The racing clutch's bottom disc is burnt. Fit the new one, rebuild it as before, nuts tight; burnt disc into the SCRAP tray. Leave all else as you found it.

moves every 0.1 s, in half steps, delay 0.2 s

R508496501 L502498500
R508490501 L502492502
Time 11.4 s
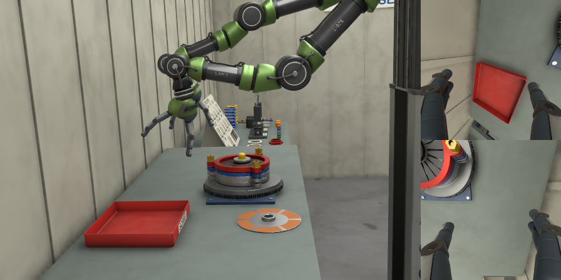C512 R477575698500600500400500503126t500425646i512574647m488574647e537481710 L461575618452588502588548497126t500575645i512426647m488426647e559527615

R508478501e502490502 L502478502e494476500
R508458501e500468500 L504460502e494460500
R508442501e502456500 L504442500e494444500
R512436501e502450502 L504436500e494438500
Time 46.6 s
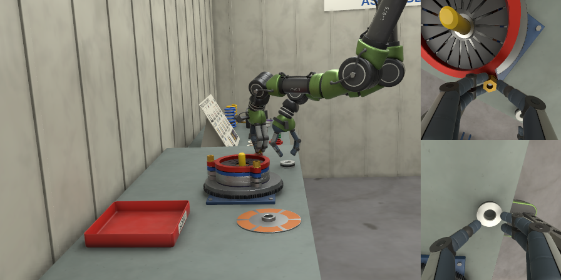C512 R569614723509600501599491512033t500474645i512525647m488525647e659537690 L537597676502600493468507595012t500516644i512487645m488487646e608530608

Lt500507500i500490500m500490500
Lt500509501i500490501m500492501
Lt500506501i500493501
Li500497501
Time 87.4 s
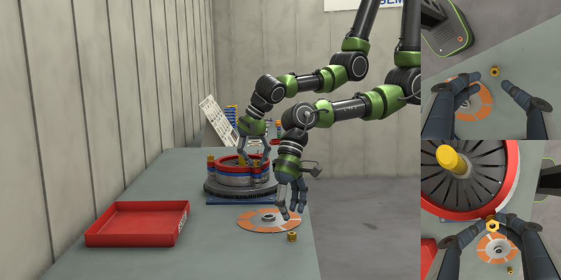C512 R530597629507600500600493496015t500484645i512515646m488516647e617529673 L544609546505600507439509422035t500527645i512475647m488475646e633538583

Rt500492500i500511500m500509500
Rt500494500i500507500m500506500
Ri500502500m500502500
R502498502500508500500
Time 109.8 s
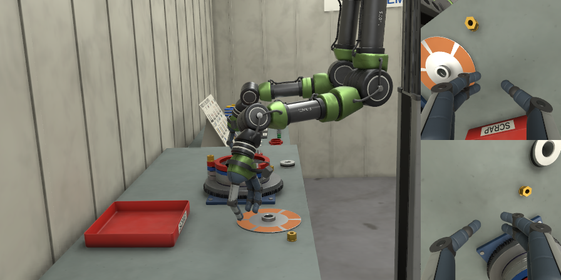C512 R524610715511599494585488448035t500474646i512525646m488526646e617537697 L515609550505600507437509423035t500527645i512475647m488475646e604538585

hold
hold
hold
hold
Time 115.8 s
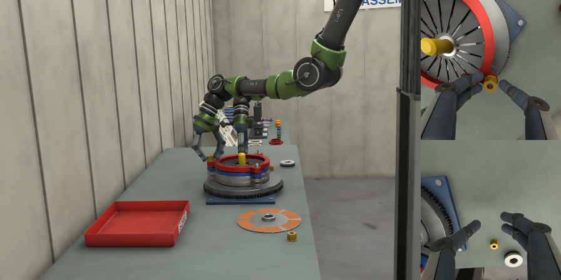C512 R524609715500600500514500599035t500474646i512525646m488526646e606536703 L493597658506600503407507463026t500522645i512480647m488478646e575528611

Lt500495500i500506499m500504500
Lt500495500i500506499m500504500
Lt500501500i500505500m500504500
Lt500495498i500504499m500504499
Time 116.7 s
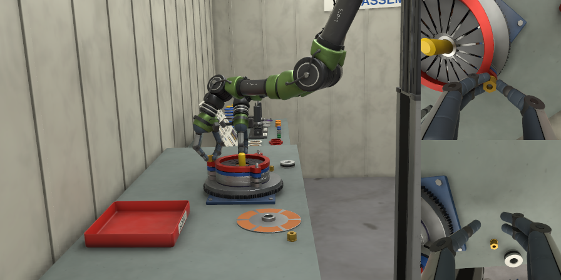C512 R524609715500600500514500599035t500474646i512525646m488526646e606536703 L493598658506600503407507463010t500514644i512490645m488484646e575528611

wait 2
L504496498500490500500
L504496498500480500500
L504496498500466500500
L504496498500452500500
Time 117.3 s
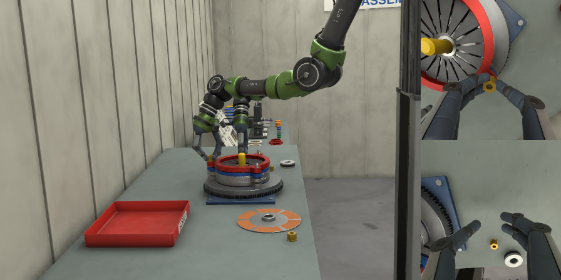C512 R524609715500600500514500599035t500474646i512525646m488526646e606536703 L493598658507600503408507462010t500514644i512490645m488485646e575528611

L504496498500430502500
L506496498500414502500
L504496498498428502500
hold
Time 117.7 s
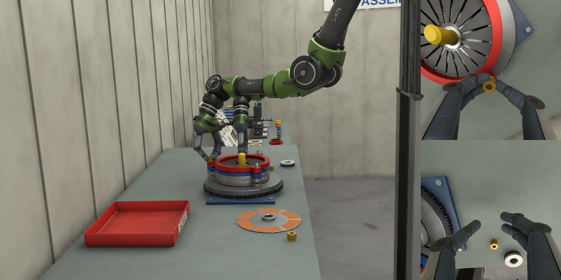C512 R524609715500600500514500599035t500474646i512525646m488526646e606536703 L493598657506600505419508442010t500514644i512491645m488485646e573526614

hold
hold
hold
hold
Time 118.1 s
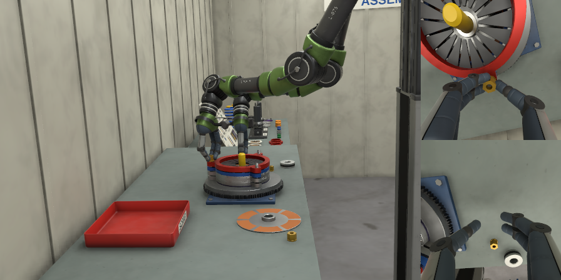C512 R524609715500600500514500599035t500474646i512525646m488526646e606536703 L493598657504600505440507420010t500514644i512490645m488485646e569524616

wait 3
L502494500
hold
hold
L504494500502452500500
L504494500502406500500
L504494500502368500500t500469482m500527486
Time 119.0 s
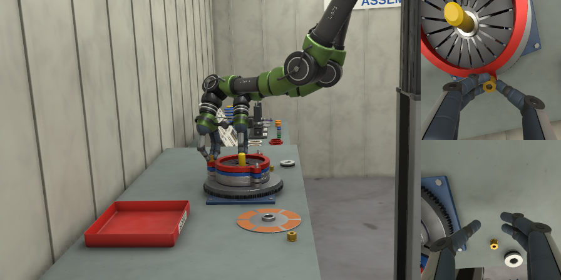C512 R524609715500600500514500599035t500474646i512525646m488526646e606536703 L493598657504600505441507419010t500514644i512490645m488485646e569524617

L504494500500352500500
L504494500498346500500
L504494500498346498500
L502494500498344498500
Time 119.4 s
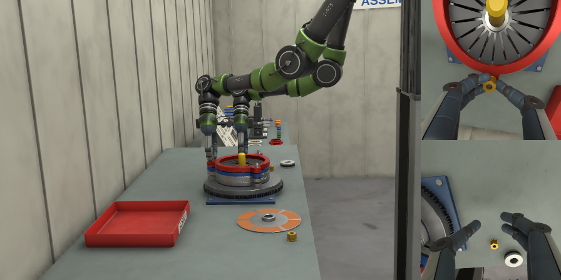C512 R524609715500600500514500599035t500474646i512525646m488526646e606536703 L494598658500600509496509400009t500514644i512491645m488485646e562518621

L502494500498344498500
L502494500500344498500
L502494500500344498500
L500494498502344498500
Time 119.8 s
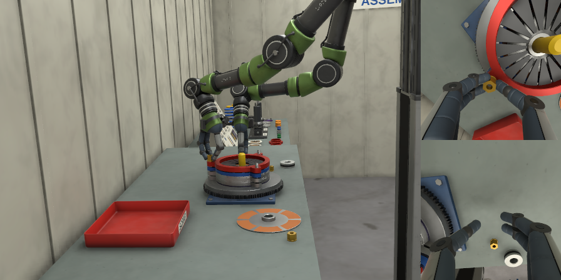C512 R524609715500600500514500599035t500474646i512525646m488526646e606536703 L494598658494600506572508431009t500514644i512491645m488485645e553511623

L500494498502344498500
L500494498502344498500
L500494498502344498500
L500494496502344498500
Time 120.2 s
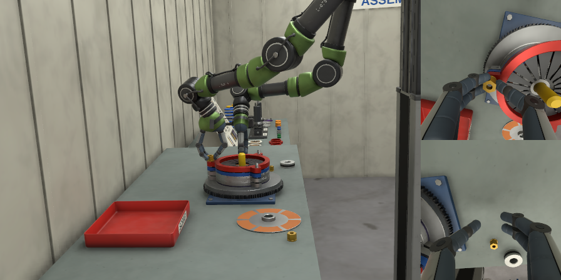C512 R524609715500600500514500599035t500474646i512525646m488526646e606536703 L494597659492600499599508508009t500514644i512491645m488485645e553514617

L500494496502342498500
R502498498 L502494496504342500500
L502494496504342500500
L502494494504344502500
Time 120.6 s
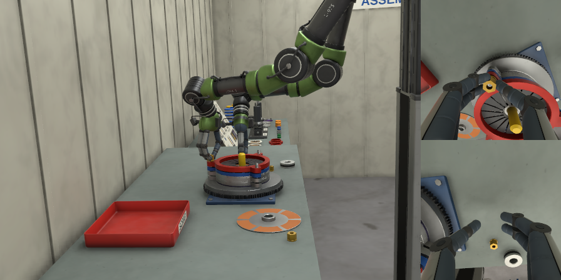C512 R524609715500600500514500599035t500474646i512525646m488526646e606536703 L493597659495600493560508580009t500514644i512491645m488485645e562522610

L502494494504352502500
L504494496504392502500
L504494498504436502500
hold
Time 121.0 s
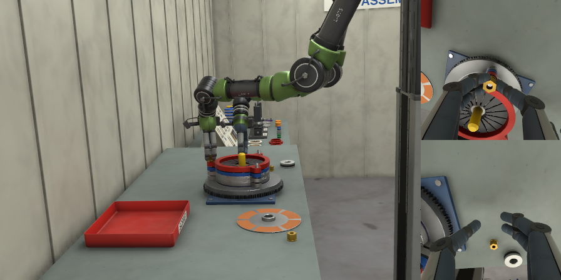C512 R524610715500600500514500599035t500474646i512525646m488526646e606536703 L493597659502600492479508597010t500514644i512491645m488485645e572529606

hold
hold
hold
L506496498500500500500t500476488i500517492m500520491
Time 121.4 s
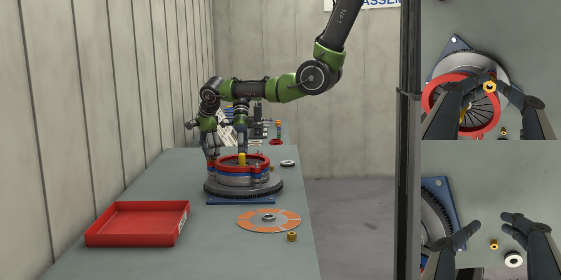C512 R524609715500600500514500599035t500474646i512525646m488526646e606536703 L493597658503600494454507588010t500514644i512491645m488485645e575530605

Lt500491497i500506498m500507498
Lt500501500i500499500m500499500
Lt500502500i500498500m500498500
Lt500502499i500497499m500497499
Lt500503499i500496499m500497499
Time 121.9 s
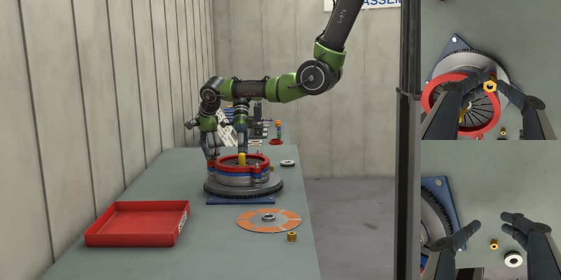C512 R524609715500600500514500599035t500474646i512525646m488526646e606536703 L493597658503600494453507588013t500517645i512489646m488484646e575530605

L504498500t500508500i500486500m500492500
Lt500509501i500485501m500494501
Lt500505501i500486501
Li500496501m500498501
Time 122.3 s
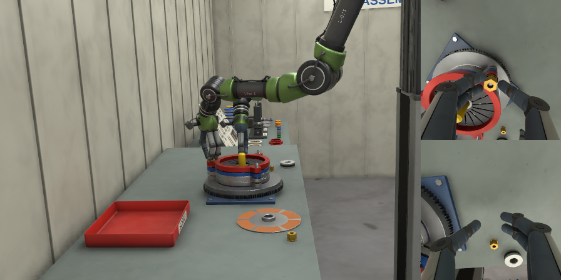C512 R524609715500600500514500599035t500474646i512525646m488526646e606536703 L493597658503600494453507588026t500523644i512481646m488478646e575530605

L502498498500508500500i500501500
L504496498500548500500
L504494498498594500500i500502500
L504494498500632500500
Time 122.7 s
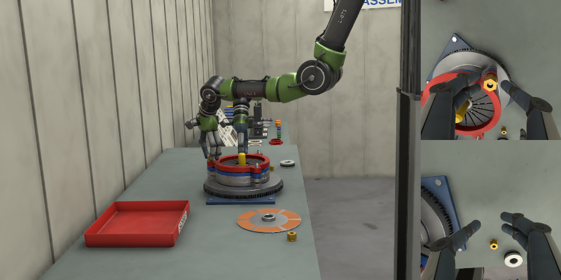C512 R524609715500600500514500599035t500474646i512525646m488526646e606536703 L493597659503600494456507589034t500526645i512474646m488475647e575530605

L504496500500650500500
L504496500502656500500
L504496500502658500500
L504496500502658498500
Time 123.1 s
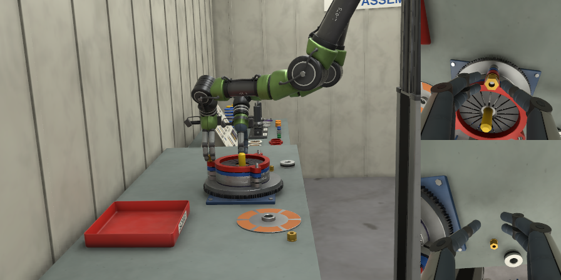C512 R524609715500600500514500599035t500474646i512525646m488526646e606536703 L494597658498600492523509597034t500526645i512475646m488475647e569527606

L506496500502658498500
L506496500500658496500
L506496498500658496500
L506496498500658496500
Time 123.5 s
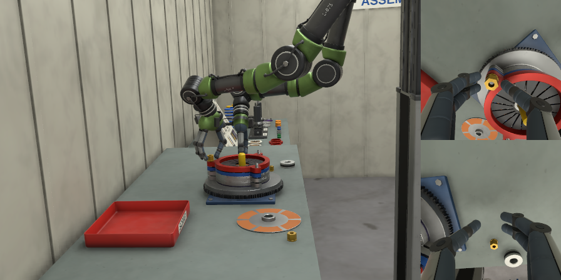C512 R524609715500600500514500599035t500474646i512525646m488526646e606536703 L493597658492600497589509545034t500526645i512475646m488475647e558519612

L506496496500658498500
L504496498498658498500
L504496496498658498500
L504496496498658498500
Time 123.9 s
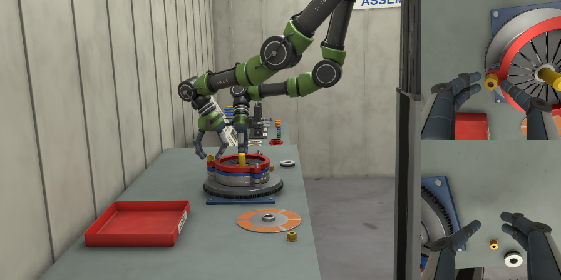C512 R524609715500600500514500599035t500474646i512525646m488526646e606536703 L493597658492600504592509461034t500526645i512475646m488475647e552512620

L504496496498658500500
L502496496498658500500
L502498496496658502500
L502498496496658502500
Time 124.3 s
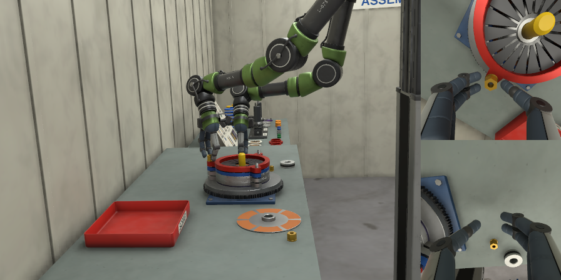C512 R524609715500600500514500599035t500474646i512525646m488526646e606536703 L493596658498600509529509405034t500526645i512475646m488475647e557514622

L502498496496658502500
L502498496496658502500
L500498496498658502500
L500500496498658502500
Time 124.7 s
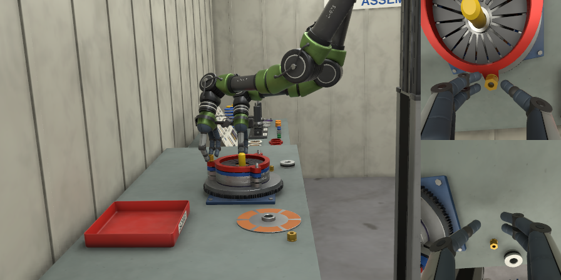C512 R524609715500600500514500599035t500474646i512525646m488526646e606536703 L493596658504600507446508416034t500526645i512475646m488475647e567522618

L500500498500650504500
L498500498500610504500
L498500498500564504500
hold
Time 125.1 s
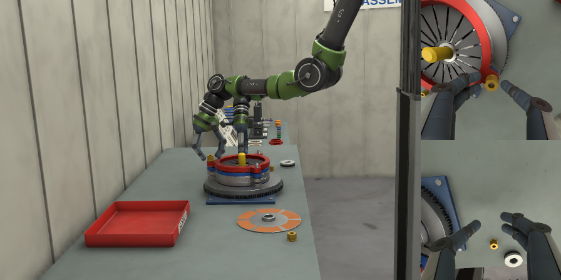C512 R524609715500600500514500599035t500474646i512525646m488526646e606536703 L494597658508600501401508485034t500526645i512475646m488475647e575529611

L502500498
hold
hold
Lt500497500i500504500m500504500
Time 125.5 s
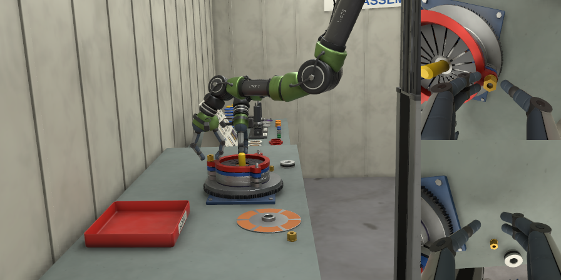C512 R524609715500600500514500599035t500474646i512525646m488526646e606536703 L493597658507600500400507504034t500526645i512475646m488475647e577530608

Lt500489500i500512500m500512500
Lt500489500m500512500
Lt500489500i500511500m500507500
Lt500493497i500506498m500507497
Lt500481490i500513493m500517492
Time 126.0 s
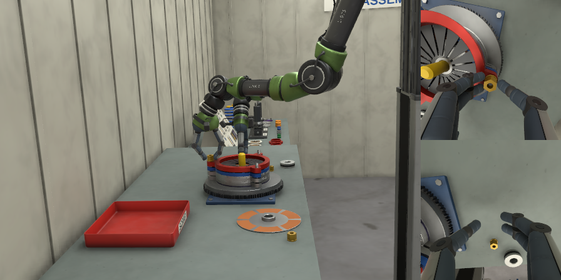C512 R524609715500600500514500599035t500474646i512525646m488526646e606536703 L493597658507600500400507504018t500518645i512483647m488483647e577530608

L502500498500492500500t500478488i500516492m500520491
L504498498500452500500i500514494m500518492
L506498496500404500500t500476487i500516492m500521490
L506498496500368500500t500478488i500515493m500519491
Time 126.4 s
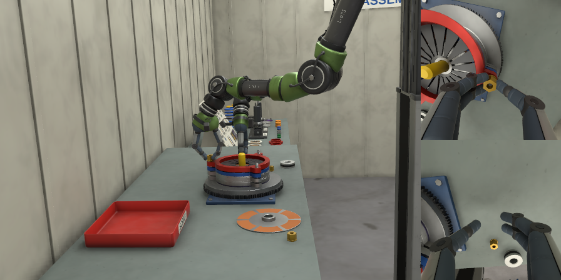C512 R524609715500600500514500599035t500474646i512525646m488526646e606536703 L493597658507600500400507503011t500515644i512488645m488486646e577530608

L506498496500350502500t500474486i500517492m500522490
L506496496498344502500t500472483i500519490m500524488
L506496498498340502500t500470482i500521490m500525487
L506496498498340500500
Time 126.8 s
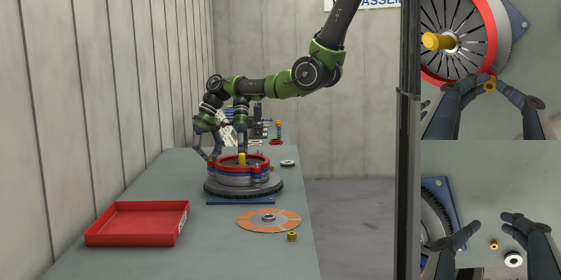C512 R524609715500600500514500599035t500474646i512525646m488526646e606536703 L493597658507600505416508447011t500515644i512488645m488486646e573527613

L506496498498340500500
L506496498498340498500t500471483
L504496500498340498500
L504496500498340498500
